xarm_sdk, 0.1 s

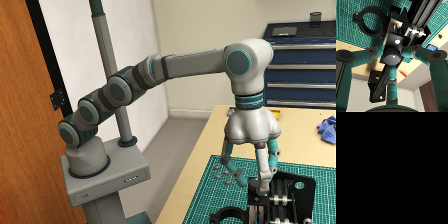R 688 335 351, 21 -7 -98, 73 67 11, 43, tips 0 -32 179, 27 16 178, -27 16 178. Camera 1172 -14 858, -84 28 -46, 38 91 -14
arm.set_servo_cartesian([688.4, 335.1, 351.5, 173.5, 11.1, 131.1])
arm.set_gripper_position(199)
arm.move_thumb(0.0, -31.5, 178.9)
arm.move_index(27.2, 15.7, 178.5)
arm.move_middle(-27.0, 15.6, 178.5)

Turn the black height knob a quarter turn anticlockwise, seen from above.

arm.set_servo_cartesian([688.3, 335.2, 351.7, 173.5, 11.1, 131.1])
arm.set_gripper_position(170)
arm.move_thumb(0.0, -26.5, 178.9)
arm.move_index(23.2, 13.7, 178.5)
arm.move_middle(-23.0, 13.6, 178.5)
